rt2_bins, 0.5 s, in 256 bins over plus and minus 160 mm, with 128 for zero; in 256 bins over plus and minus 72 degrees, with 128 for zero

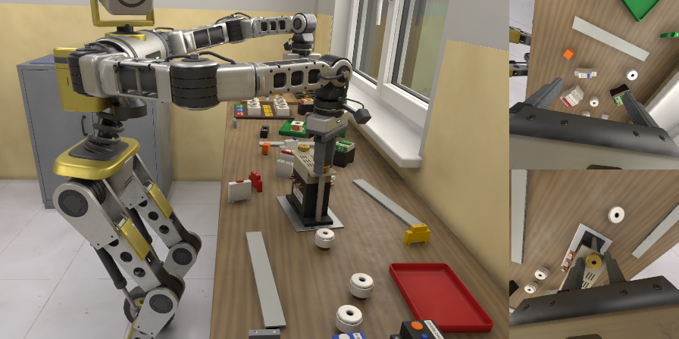R 563 -221 159, 0 0 -100, -50 -87 0, 36. L 505 249 224, 0 0 -100, 95 31 0, 110. Base. Camera 480 -1080 502, -8 92 -39, 99 10 3

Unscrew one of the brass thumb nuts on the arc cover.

0 128 128 128 128 128 25 170 128 128 128 128 128 128 0 128 128 128
